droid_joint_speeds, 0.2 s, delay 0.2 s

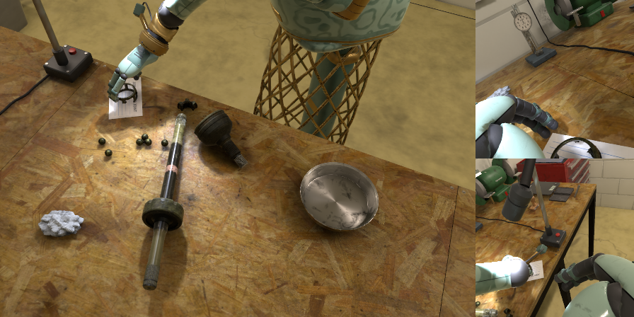R joints 155 32 96 136 114 76 -8, 258 -3 291, 26 72 -64, 73 -58 -36, 81, tips 13 -10 103, 18 89 104, 3 90 105. L joints 115 -4 32 85 69 47 -31, 527 58 43, 28 -20 -94, -78 -62 -10, 69, tips 13 2 104, 18 -80 105, 3 -80 105. Torso joints 723. Camera 543 766 712, -23 -53 -82, -93 36 3

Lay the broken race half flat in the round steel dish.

[-0.02, 0.42, 0.17, -0.16, 0.21, 0.33, -0.48, 0.00, 0.000, 0.000, 0.000, 0.000, 0.000, 0.000, 0.000, 0.000, 0.000, 0.45, 0.06, 0.13, 1.10, 0.04, 0.52, 0.77, 0.14, 0.000, 0.000, 0.000, 0.000, 0.000, 0.000, 0.000, 0.000, 0.000, 0.000]
